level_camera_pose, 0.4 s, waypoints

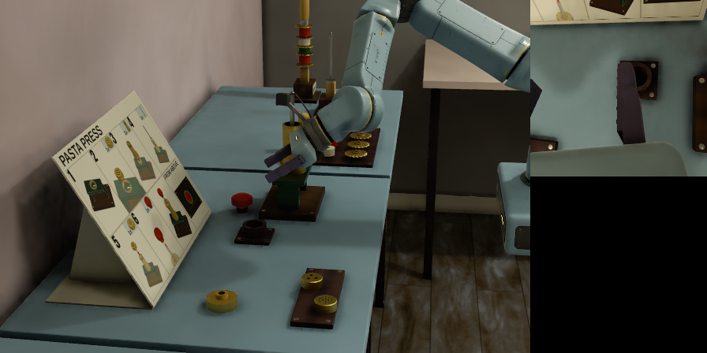R 0 562 1613, -85 53 -1, -2 -2 100, 72. Camera 727, -1 34 94, 100 2 0
R500640653415553499498498600072

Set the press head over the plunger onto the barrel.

R488654620416552486483499599072
